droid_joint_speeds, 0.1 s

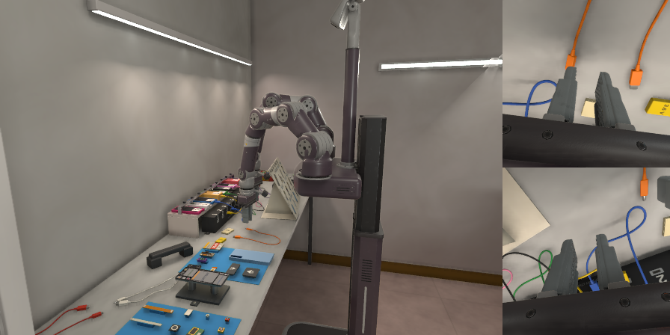R joints -8 27 45 96 -1 13 24, 385 -147 925, 0 0 -100, 27 96 0, 25. L joints -33 44 40 79 1 16 21, 383 -19 866, 0 -1 -100, 19 98 -1, 25. Torso joints 824. Base. Camera -40 1366 1408, 27 -94 -20, -96 -27 -1

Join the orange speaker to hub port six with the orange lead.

[-0.42, 0.26, -0.06, -0.26, 0.02, 0.05, 0.40, 0.74, 0.46, -0.29, 0.05, 0.25, 0.01, -0.04, -0.01, 0.74, 0.000, 0.000, 0.000, 0.00]
